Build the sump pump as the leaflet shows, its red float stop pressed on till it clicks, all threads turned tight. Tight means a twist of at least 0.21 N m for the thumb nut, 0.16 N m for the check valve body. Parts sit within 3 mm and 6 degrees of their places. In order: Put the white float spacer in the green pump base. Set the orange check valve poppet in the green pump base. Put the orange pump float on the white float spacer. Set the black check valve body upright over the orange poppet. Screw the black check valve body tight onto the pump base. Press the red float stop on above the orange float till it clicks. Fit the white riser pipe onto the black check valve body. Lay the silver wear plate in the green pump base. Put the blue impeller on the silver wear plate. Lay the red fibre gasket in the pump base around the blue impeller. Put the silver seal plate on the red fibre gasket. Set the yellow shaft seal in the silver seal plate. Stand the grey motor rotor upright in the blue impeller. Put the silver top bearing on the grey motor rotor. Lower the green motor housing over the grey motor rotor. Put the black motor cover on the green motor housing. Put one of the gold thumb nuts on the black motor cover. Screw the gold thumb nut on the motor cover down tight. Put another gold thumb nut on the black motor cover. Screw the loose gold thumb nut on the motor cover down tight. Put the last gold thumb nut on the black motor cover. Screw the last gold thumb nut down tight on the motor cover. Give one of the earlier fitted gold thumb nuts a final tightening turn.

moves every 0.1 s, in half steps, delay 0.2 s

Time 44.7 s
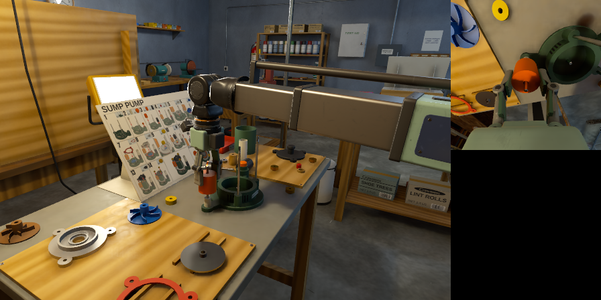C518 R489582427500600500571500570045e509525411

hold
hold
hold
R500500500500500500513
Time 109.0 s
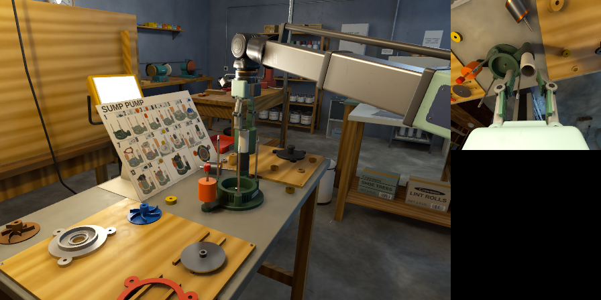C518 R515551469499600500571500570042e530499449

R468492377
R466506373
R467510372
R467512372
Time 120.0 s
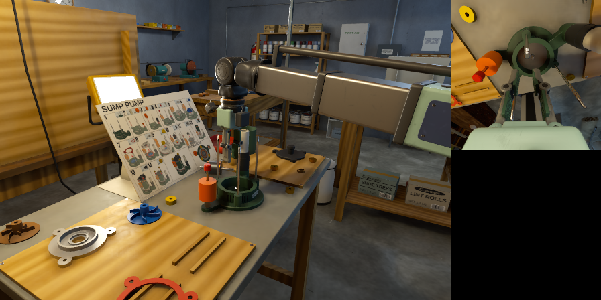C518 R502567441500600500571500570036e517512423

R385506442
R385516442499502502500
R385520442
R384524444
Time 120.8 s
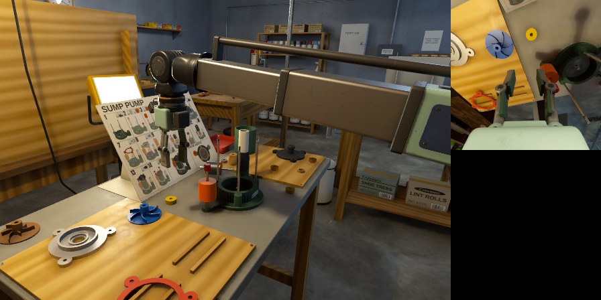C518 R464569422500600500572500570040e482515408

R444580472
R468572486
R488548493
R495524496502500501500
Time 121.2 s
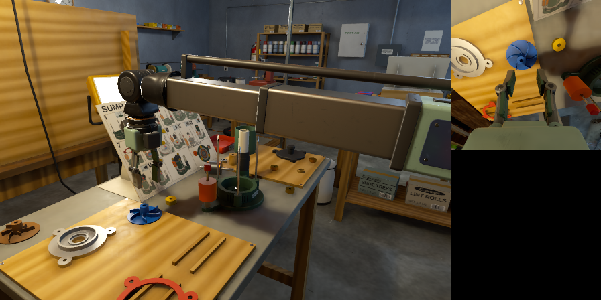C518 R451580416500600500572500570040e473524404

hold
hold
hold
R502522501
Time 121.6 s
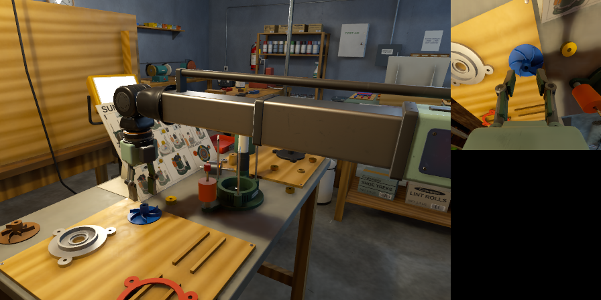C518 R449586415500600500572500569040e471529403

R502544501
R500556503
R499552502
R500534500
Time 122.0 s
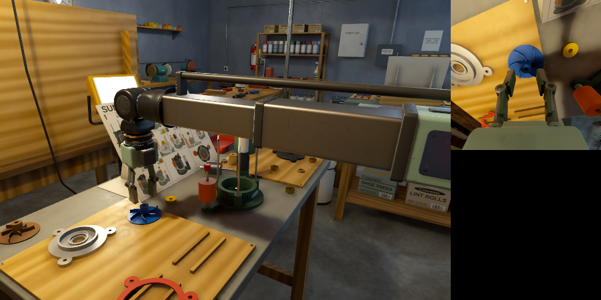C518 R450589415500600500572500569039e471532403

hold
hold
hold
R500502500500500500461
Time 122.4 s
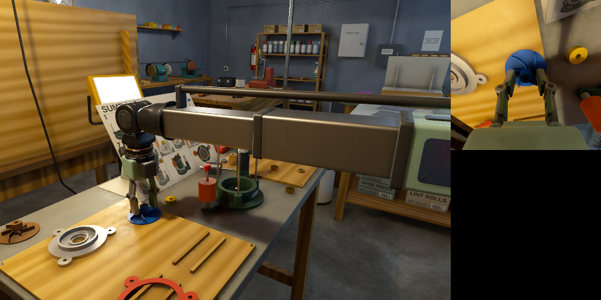C518 R449595415500600500572500569040e471538403

hold
hold
hold
R500500500
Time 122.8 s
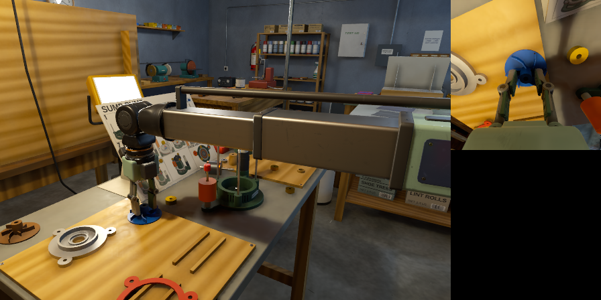C518 R449596415500600500572500569024e471538403

hold
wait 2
R500464500
R500428500
R503394502
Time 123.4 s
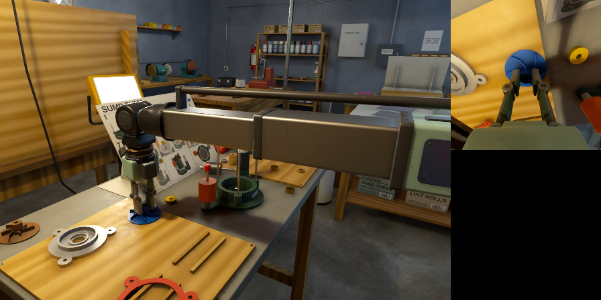C518 R449595415500600500572500569021e471537403

R508378503
R511372506500500503500
R517370508502500504500
R527374514504500505500
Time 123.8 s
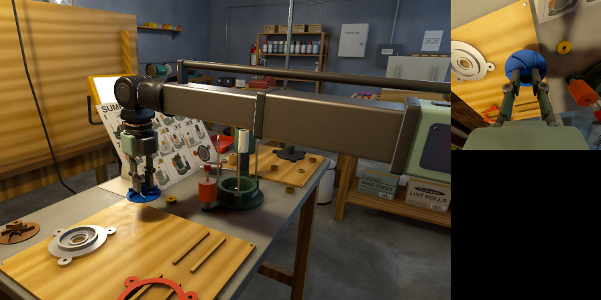C518 R450575416499600500572500569021e472520403

R538380519505500506500
R558394529508500509500
R577412541510498513500
R596440549512498514500
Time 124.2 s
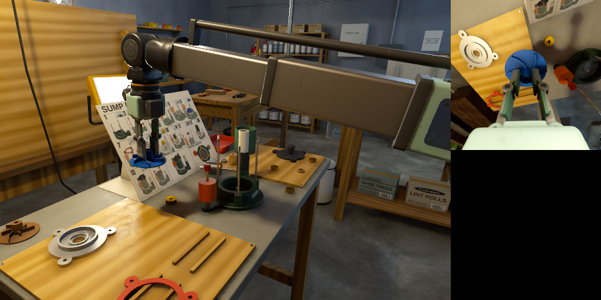C518 R455557418496600503572501570021e477506404

R607462554512498514500
R613476556510498510500
R616482559
R616484559498500499500
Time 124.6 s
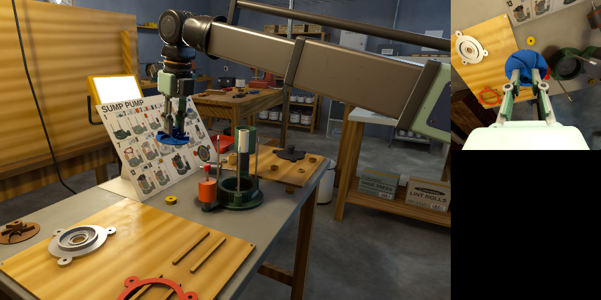C518 R474546428487599510571502571021e501495408

R617486557493500492500
R616500556491500485500
R609524551488500483500
R591560542488500483500
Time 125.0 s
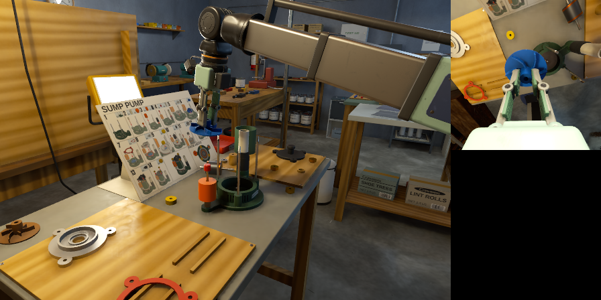C518 R494544438489599507571502571021e517493417

R570590534490500487500
R547612524495500491500
R532622514498500493500
R521626509498500496500
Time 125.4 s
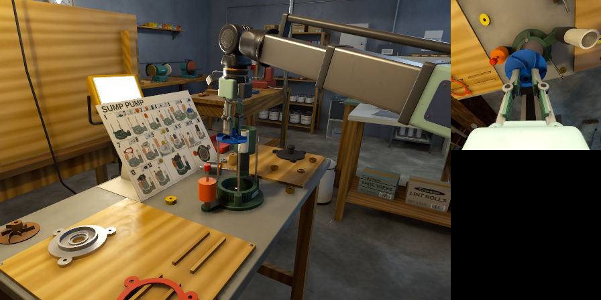C518 R506554444497600501571501571021e524500424

R514622505
R506602502
R502578501
R500544500
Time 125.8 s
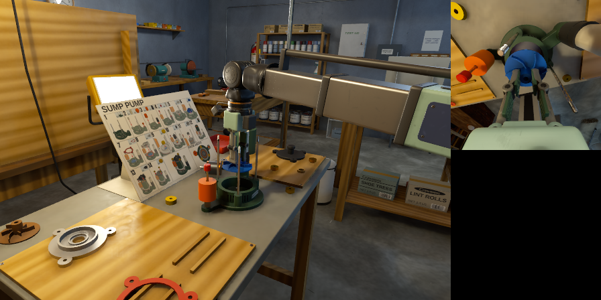C518 R510578445499600500571501571021e527522427

R500520500
hold
hold
hold
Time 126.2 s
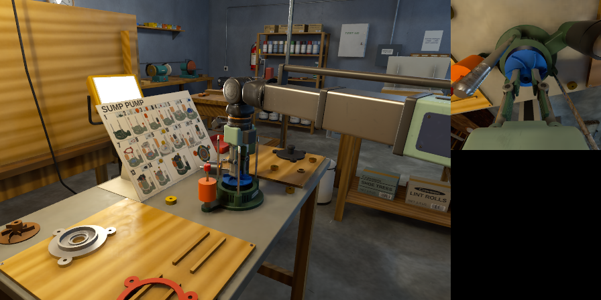C518 R510583445499600500571500571021e527527427

R500502500
R500508500
R500512500
R500514500
R500514500
R500514500
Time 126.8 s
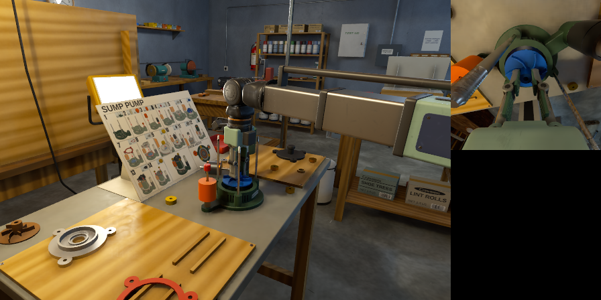C518 R510585445499600500571500571021e527529427

R500514500
R500514500501500498500
R500514500
R500514500
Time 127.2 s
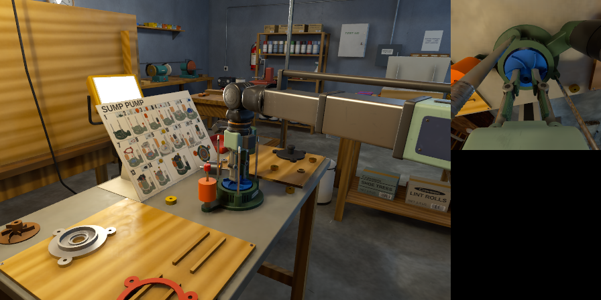C518 R510587445499600500571500571021e527531427

R500514500
R500514500
R500514500
R500514500
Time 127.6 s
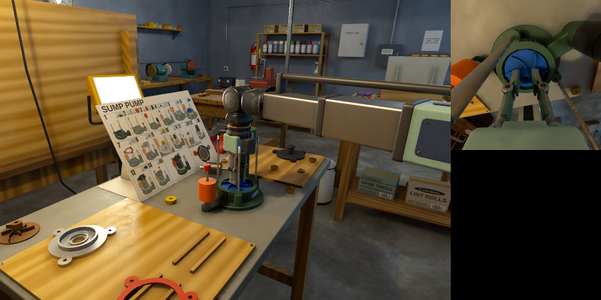C518 R510590445500600501571500571021e527533426

R500514500
R500510500
hold
R500500500
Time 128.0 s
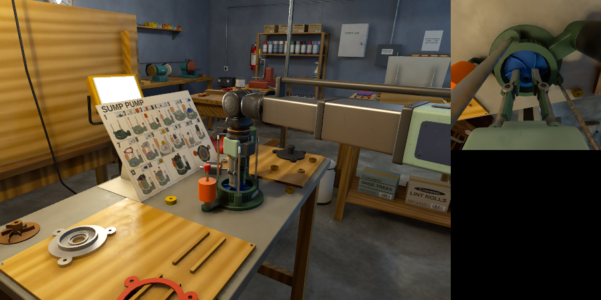C518 R510592445500600501571500571021e527535426

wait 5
R500500500500500500510
hold
hold
hold
hold
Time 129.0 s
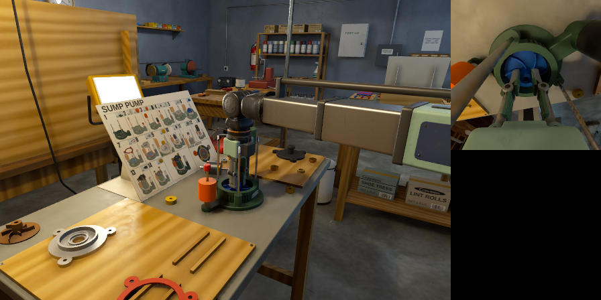C518 R510592445500600501571500571024e527535426

hold
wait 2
R498462499
R498422496
R491388485500494500500
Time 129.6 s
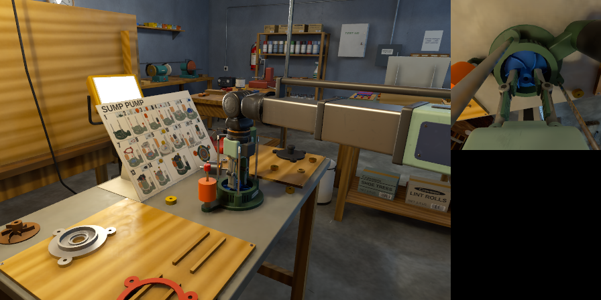C518 R510591445500600501571500571031e527534426

R482380468502486501500
R465392443503474502500
R452412421505466504488
R442442405505458506500
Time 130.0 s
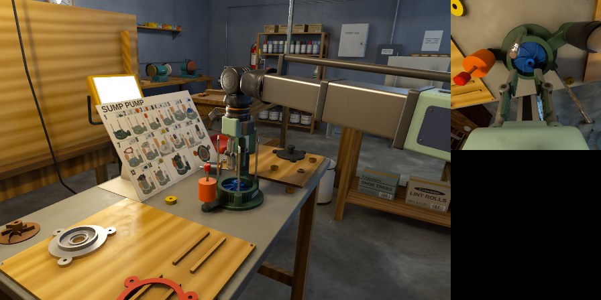C518 R507572441499600502566499575031e525517422

R435468397507454508500
R435488394507452508500
R436496393506452505500
R441500389506452505500
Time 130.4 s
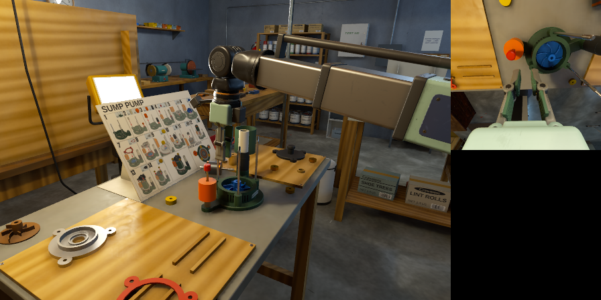C518 R498564426495600504547498588019e520511410

R445502387505452504500
R452502382503452502500
R457502382502454501500
R464502379502454501500
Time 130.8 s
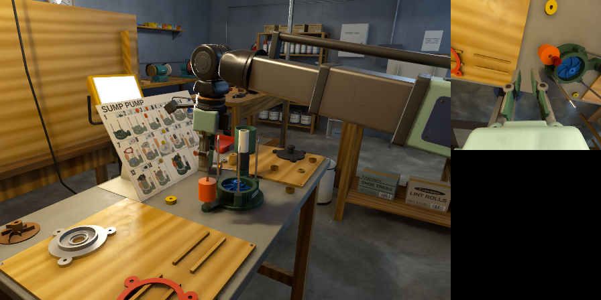C518 R488564407492599506521496598019e514511392

R468502377501452498500
R475502375500452497500
R480502371499452494500
R487502372499452494500
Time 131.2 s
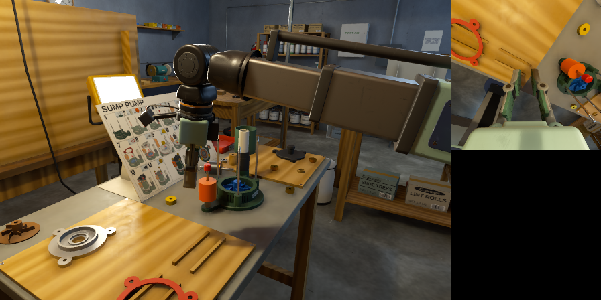C518 R482564387490599505493494600019e510512375

R491504370498452493500
R495506368499452492500
R497512369497454490500
R499526370497454490500
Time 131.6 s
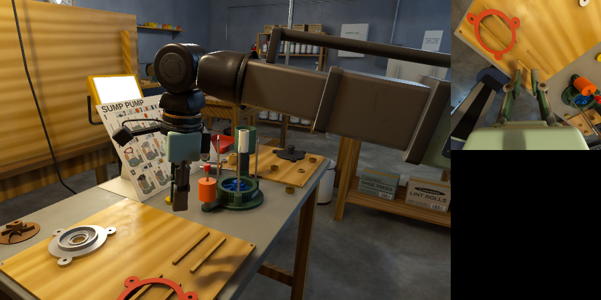C518 R479565365493600502465495594019e507512357

R498546378496456492500
R498574395498462493500
R499596419499472494500
R499598449498482496500
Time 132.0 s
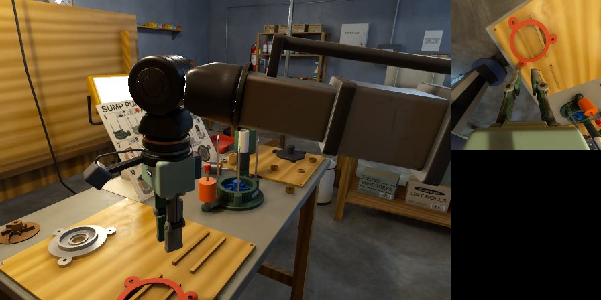C518 R479570343498600500441498581019e505515340

R501584473
R500554490
hold
hold
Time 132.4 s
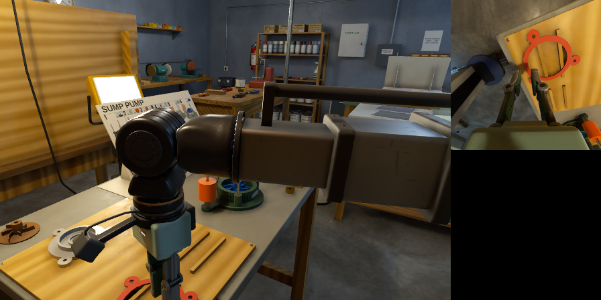C518 R479587334500600500433501574019e503530331

hold
hold
R500524500
R500546500502498501500
R500558500
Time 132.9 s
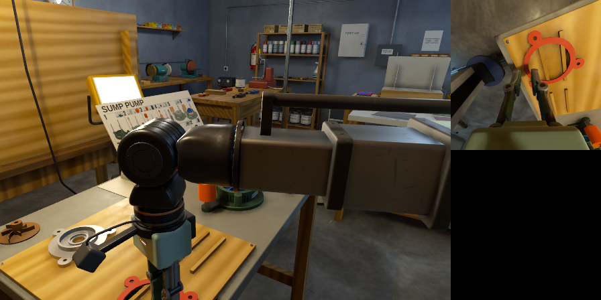C518 R479588334500600499433501574019e503531331

R500552500
R500534500
hold
hold
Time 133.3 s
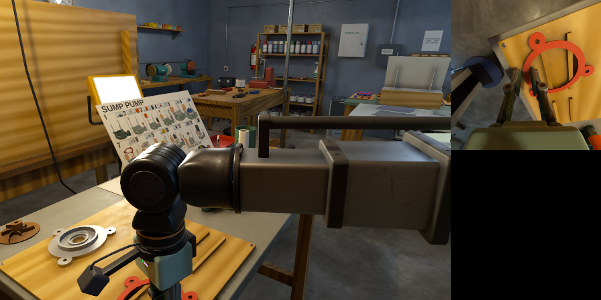C518 R479597334500600500432500574019e504539330

hold
R500502500500502500481
hold
hold
hold
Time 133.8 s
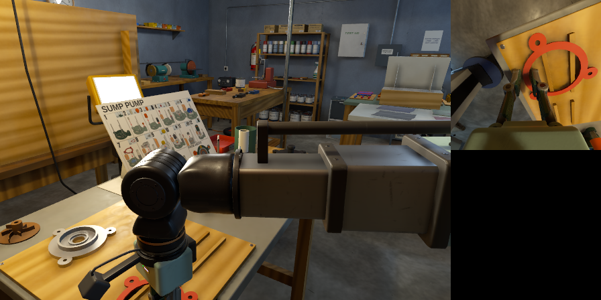C518 R479598334500600500433500574012e504540330

hold
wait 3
R502460501
R502420507500498500500
R509386522
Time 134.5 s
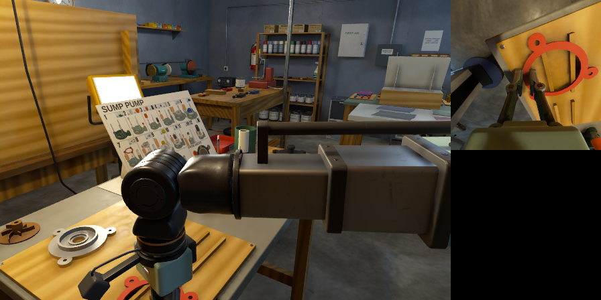C518 R479598334500600500433500574011e504539330

R516380538500496500500
R525388562498494499500
R535402585498492499500
R542422606501492498500
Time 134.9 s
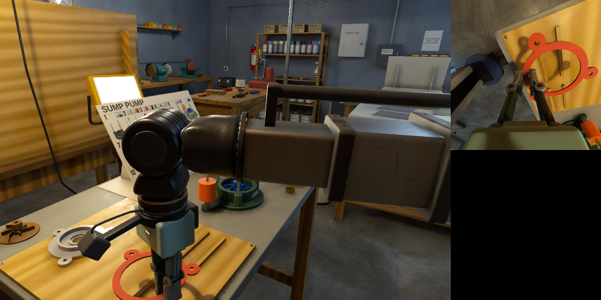C518 R480580338499600500432500573011e506522335

R547440619501490498500
R549454626501490498500
R551462627500490500500
R553466629500490500500
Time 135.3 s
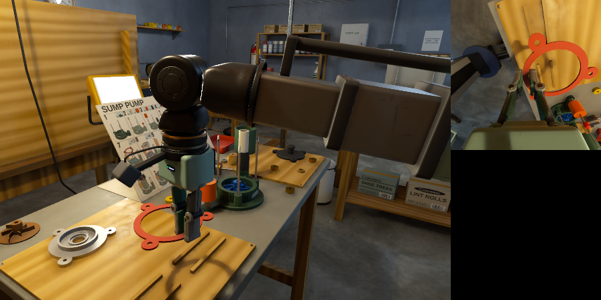C518 R487567356500600499428500569011e512513351

R553468629503490500500
R551468630503490500500
R551466630501490498500
R553468629501490498500
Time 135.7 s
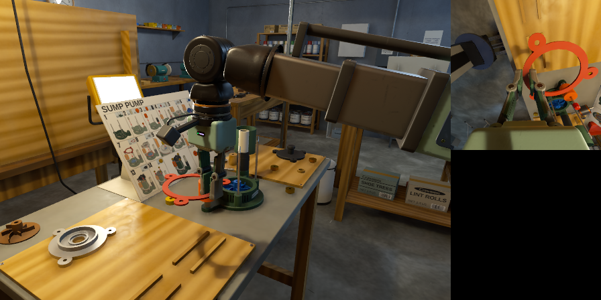C518 R496561378500600499424500565011e519508369

R551468627501488498500
R551468627501488498500
R551466627500488500500
R551468630500490500500
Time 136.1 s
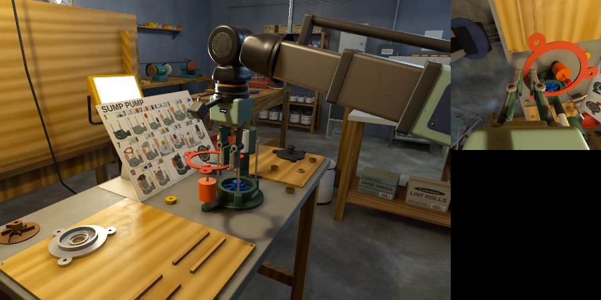C518 R505555400500600499420500560011e526503388

R553468629502490501500
R551476630503490500500
R551488625501490498500
R540514599501492498500
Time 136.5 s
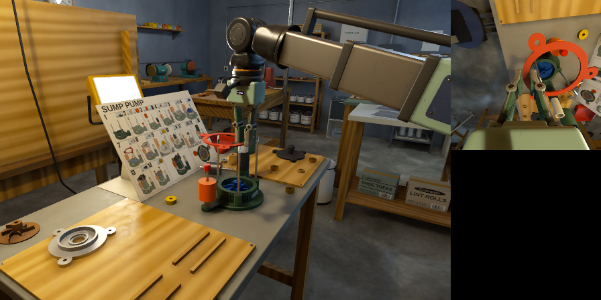C518 R513550419500600499417500555011e531499403

R528536569
R513536535
hold
R502508504
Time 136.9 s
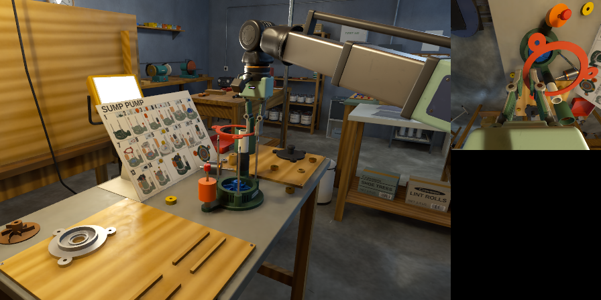C518 R520551437500600499414501551011e536500419

hold
hold
hold
R500502500
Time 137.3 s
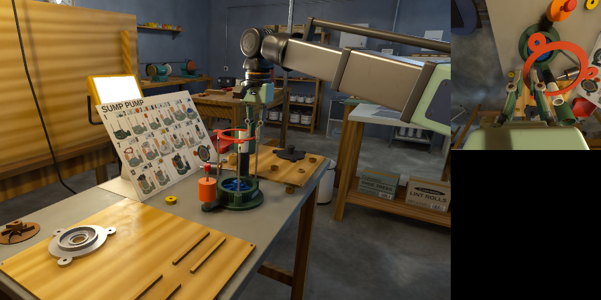C518 R521554439500600500414500551011e537502420

R501506498
R501510498500498500500
R501514498
R500514500
R500514500
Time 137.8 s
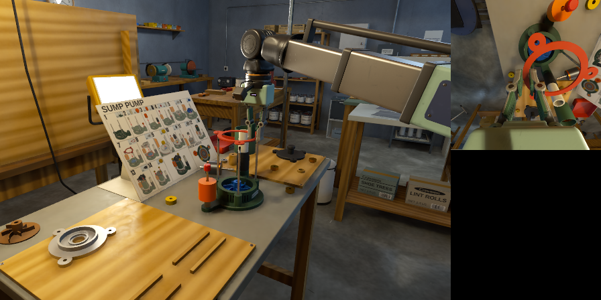C518 R521555439500600500414500550011e537503420

R500514500
R500512500
hold
hold
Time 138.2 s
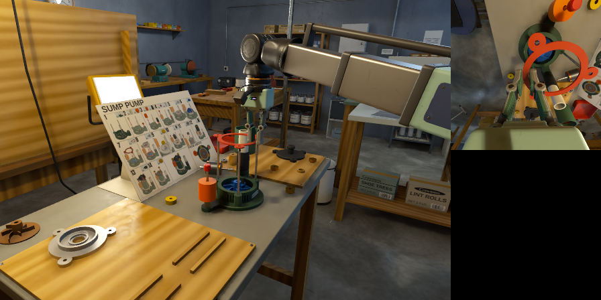C518 R521557439500600500413500550011e537505420

hold
R500524500
R500550500
R500568500
R500572500
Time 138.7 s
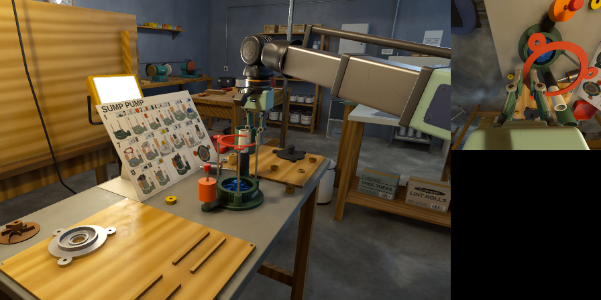C518 R521560439500600500413500550011e537509420

R500574500
R500574500
R500574500
R500572500
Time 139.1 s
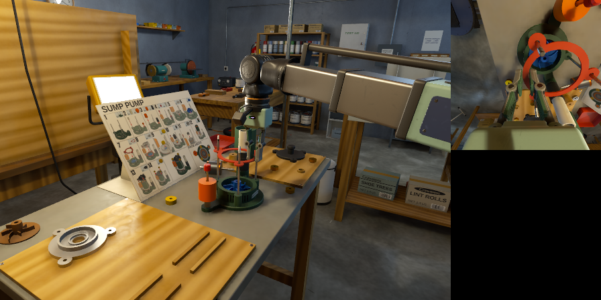C518 R521572439501600500413501550011e537519420

R500570500
R501566498
R500552500
R500534500
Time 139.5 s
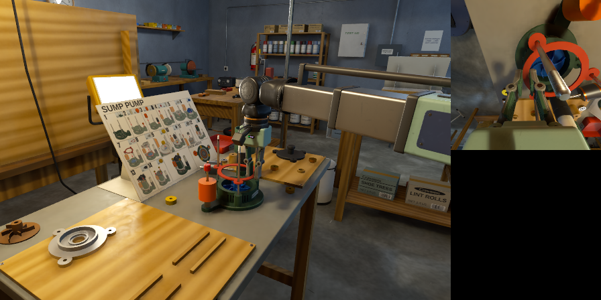C518 R521585439500600500413500550011e537530420

R500518500
hold
hold
hold
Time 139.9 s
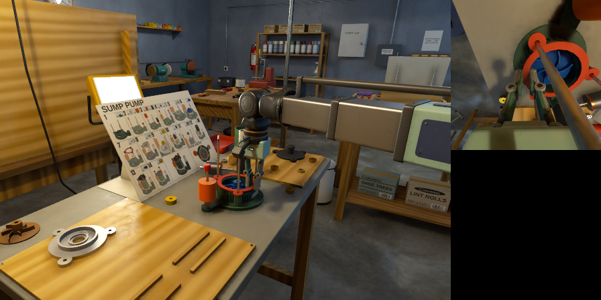C518 R521591439500600500413500550011e537534420

R500500500500500500510
R500500500500500500508
hold
hold
